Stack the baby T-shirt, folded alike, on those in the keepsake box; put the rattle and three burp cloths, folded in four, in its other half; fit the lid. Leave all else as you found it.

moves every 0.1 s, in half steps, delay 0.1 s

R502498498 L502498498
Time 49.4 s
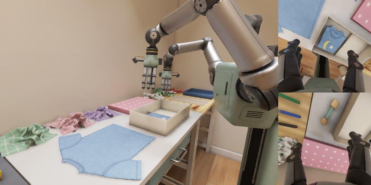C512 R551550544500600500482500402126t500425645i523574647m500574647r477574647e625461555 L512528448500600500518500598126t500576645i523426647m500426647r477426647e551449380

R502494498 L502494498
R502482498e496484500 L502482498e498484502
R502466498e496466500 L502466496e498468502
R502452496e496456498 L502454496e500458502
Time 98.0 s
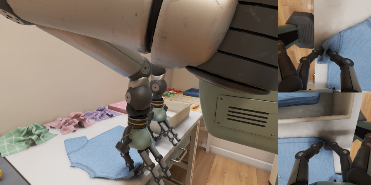C512 R519583412501600500583499444003t500487644i523602629m500508647r477603629e548468465 L499583357501600500417501556003t500513645i523397629m500492647r477397629e446474323

Rm500495500 Lt500494500
Rt500504500m500494499 Lt500493499m500507499
Rt500505500m500493499 Lt500493497i500501501m500511495r500501501
Rt500504500m500496499 Lt500486494i500505504m500520490r500505504
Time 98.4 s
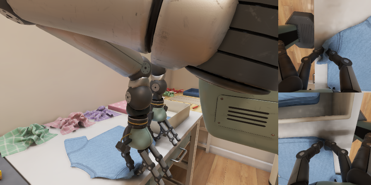C512 R519583412501600500583499444001t500488646i523602629m500506648r477603629e548468465 L499583357501600500417501556001t500512647i523397629m500493649r477397629e446474323

Rt500507497m500489495r500499501 Lt500481490i500506505m500528484r500506505
Rt500513494i500497503m500479490r500494505 Li500506505r500506505
Rt500518491i500493506m500472484 Lt500481491i500506505r500506505
Rr500494505 Li500506505r500506505
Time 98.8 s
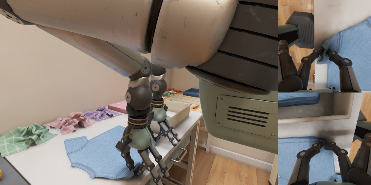C512 R519583412501600500583499444000t500488646i523600632m500506648r477598633e548468465 L499583357501600500417501556000t500511646i523404635m500494648r477404635e446474323

Ri500493505r500494505 Li500507505r500507505
Ri500493505r500494505 Li500506504r500507504
R502498500i500493505r500493505 Lr500507504
Ri500493504 Li500504502r500507504
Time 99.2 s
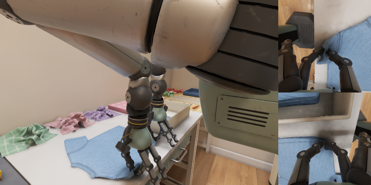C512 R519583413501600500583499444000t500488646i523591638m500506648r477592638e548468465 L499583357501600500417501556000t500511646i523411640m500494648r477413640e446474323

Ri500494504 Li500504502r500507504
Rr500497502 Li500504502r500506503
Ri500496502r500497502 Li500504502
Ri500498501 Li500504502r500503501
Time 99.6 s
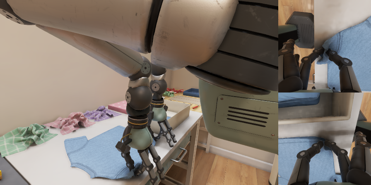C512 R519583413501600500583499444000t500488646i523585642m500506648r477587641e548468465 L499583357501600500417501556000t500511646i523416643m500494648r477420644e446474323

Rr500499500 Li500504502r500503501
Ri500498501 Li500503501
Ri500498501r500499500 Li500503501
Rr500496502 Li500503501
Ri500499500r500495502
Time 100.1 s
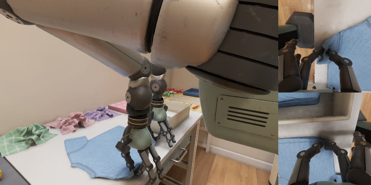C512 R519583413501600500583499444000t500488646i523582644m500506648r477585642e548468465 L499583357501600500417501556000t500511646i523421645m500494648r477423645e446474323

Ri500499500
Ri500498501r500496502
Ri500497501r500497501
hold
R502498500i500498501 L500498500
R500496500 L498494502
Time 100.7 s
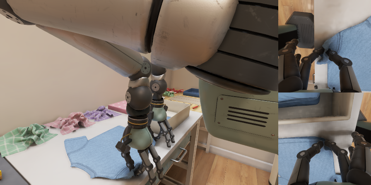C512 R519583413501600500583499444000t500488646i523578645m500506648r477578645e548468465 L499583357501600500417501556000t500511646i523422645m500494648r477423645e446474323

R500494500 L496486504
R498492500 L494482503
R498490502 L491480505
R498488504 L487476509
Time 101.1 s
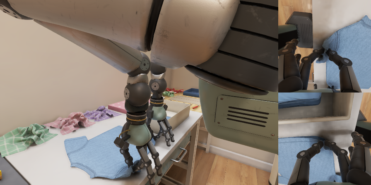C512 R518582413501600500583499444000t500488646i523578645m500506648r477578645e548468465 L497580358501600500417501556000t500511646i523422645m500494648r477423645e446472322

R496490504 L485476511
R496490504 L483478510
R494490503498500498500 L483482510498500498500e501482486
R494490503 L481482512
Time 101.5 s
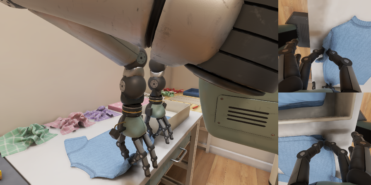C512 R517580414501600500583499444000t500488646i523578645m500506648r477578645e550466465 L494576361501600500417501556000t500511646i523422645m500494648r477423645e446468319

R491492505498500498500 L479482514498500498500
R491492505498500498500 L478482516498500498500
R491492505498500496500 L478484516498500496500
R491494505 L479488514498500496500
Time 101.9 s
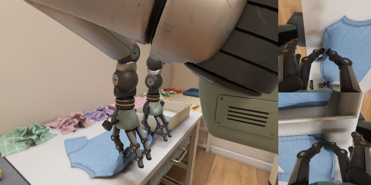C512 R515578415503600498583496444000t500488646i523578645m500506648r477578645e551465466 L489572364503600498417503556000t500511646i523422645m500494648r477423645e446465316

R489496505498498498500 L477490514498500498500
R491496505498498498500 L476494516498500498500
R491498505498500496500 L478498516496500498500
R489500507498500496500 L476502516496500498500
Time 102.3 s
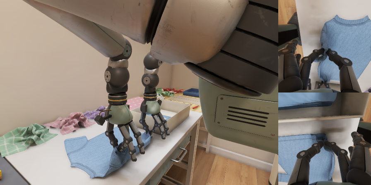C512 R513577417505600496583493445000t500488646i523578645m500506648r477578645e551465465 L483571368506600496417507556000t500511646i523422645m500494648r477423645e446464314

R489500507496500496500 L476504516498500496500
R489502507 L476506516498500496500
R489502505498500498500 L477508514498500498500
R489502505498500496500 L478510516498500498500
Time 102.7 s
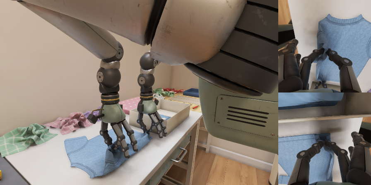C512 R510578419508599494583490445000t500488646i523578645m500506648r477578645e550466465 L478572372509599494418510556000t500511646i523422645m500494648r477423645e446466315

R489504507498502496500 L478512516498500496500
R491504507496500496500 L479512514498500496500e503506514
R491504505 L479512512498500498500
R493506505498500498500 L481514512498500498500
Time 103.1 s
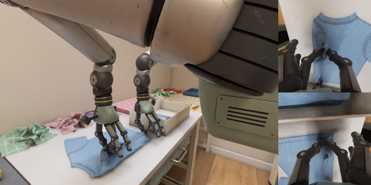C512 R508579420512599492582486445000t500488646i523578645m500506648r477578645e549467465 L473575375511599492418514556000t500511646i523422645m500494648r477423645e446468318

R493508505498500498500 L485516511498500498500
R494506503498500498500 L487514511498500498500
R496504502 L491512507
R498502500500500498500 L494508503
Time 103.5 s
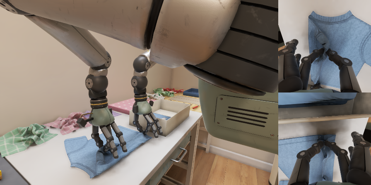C512 R506581421513599491582484445000t500489646i523578645m500506648r477578645e547468465 L469578378513599491418516555000t500511646i523422645m500494648r477423645e446470321

R500502500 L496504502
R500500500
hold
L502498498500500498500
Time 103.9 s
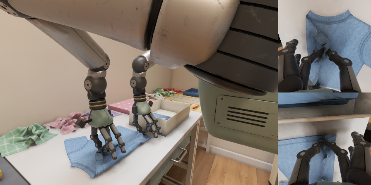C512 R506581422514599491582483445000t500489646i523578645m500506648r477578645e546469464 L468580378513599491418516556000t500511646i523422645m500494648r477423645e446471322

hold
hold
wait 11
L502500498
R500500498 L502502496
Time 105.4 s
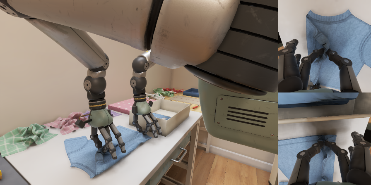C512 R506581422514599491582483445000t500489646i523578645m500506648r477578645e547469464 L468580378514599491419517556000t500511646i523422645m500494648r477423645e446471321

R500502500 L503504492
R500502500 L503504492
R500500500 L503504492
R500500500 L503502494
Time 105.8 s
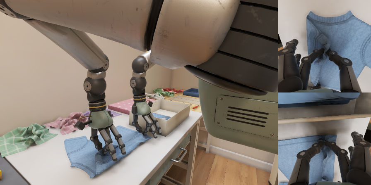C512 R505582422514599491582483445000t500489646i523578645m500506648r477578645e546469464 L468581377514599491419517556000t500511646i523422645m500494648r477423645e446472321

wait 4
Rt500513493i500504498m500479488r500505498 Lt500486493i500495498m500521489r500495498
Rt500503497i500513493m500495495r500512494 Lt500497497i500487493m500505495r500487493
Rt500494499i500518489m500509498r500518489 Lt500506498i500478486m500491498r500479487
Rt500492500m500512499r500514491 Lt500508499i500481487m500488499
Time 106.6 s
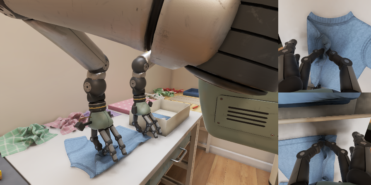C512 R505582422514599491582483445000t500488645i523583643m500506648r477583643e546469464 L469581377514599491419517556001t500512646i523417643m500493648r477418643e445472320

Rt500490500i500512491m500513500r500512491 Lt500509500i500487490m500488500r500488491
Rt500494500i500509493m500507500r500508494 Lt500505500m500494500r500493494
Rt500498500m500502500 Lm500498500
Rr500504497
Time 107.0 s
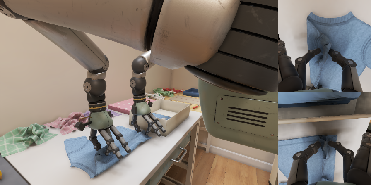C512 R505582422514599491582483445020t500480645i523600631m500518646r477599632e546469464 L469581377514599491419517556020t500519645i523398630m500482646r477400631e445472320

R500498500
hold
R498498500 L500498500
L498498500
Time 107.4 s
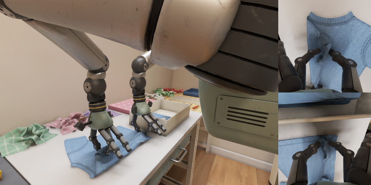C512 R505582422514599491582483445020t500480645i523603629m500518646r477603629e546469464 L469581377514599491419517556021t500520645i523397629m500481646r477397629e445472320

R498500500
R498500502
L500498500
R500498500
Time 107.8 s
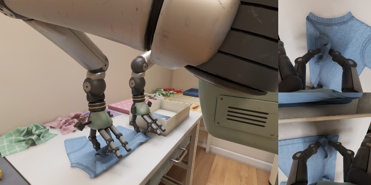C512 R504582423514599491582483445020t500480645i523603629m500518646r477603629e546469464 L468581377514599491419517556021t500520645i523397629m500481646r477397629e445472320

L500498500
hold
L500500498
hold
hold
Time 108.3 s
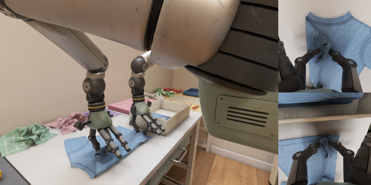C512 R504582423514599491582483445020t500480645i523603629m500518646r477603629e546469464 L468581377514599491419517556021t500520645i523397629m500481646r477397629e446472321

R498490502 L500488500
R496480504 L498478504
R491468505e503478494 L491466507
R487460509e503474492 L485458511
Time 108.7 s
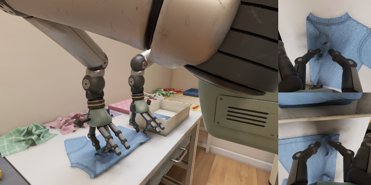C512 R503578424514599491582483445020t500480645i523603629m500518646r477603629e547467463 L466577378514599491419517556021t500520645i523397629m500481646r477397629e446469320

R479456514502500504500e507472493 L479454510502500504500
R472454519505500509500 L469450511505498509500
R468454521507500509500 L463452512507498511500
R462454520507500509500 L457454512507500511500
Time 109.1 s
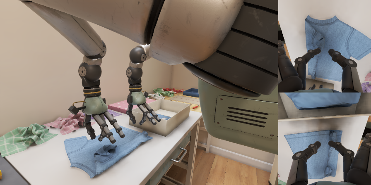C512 R498569427510599493582488445020t500480645i523603629m500518646r477603629e548462462 L461568381510599493418512555021t500520645i523397629m500481646r477397629e447465319

R458458524505500509500 L450458513505500509500
R455462526505500509500 L445460513505500509500
R456468524505500509500 L447468511505500509500e508480499
R460474520505500509500 L453476510505500507500e506484501
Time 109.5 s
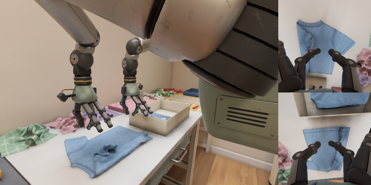C512 R488561433504600497583495444020t500480645i523603629m500518646r477603629e549457460 L449559384503600498417504556021t500520645i523397629m500481646r477397629e449460316

R470482517505500507500 L463484507503500506500
R481488512 L474490501
R491494505 L488494501502500502500
hold
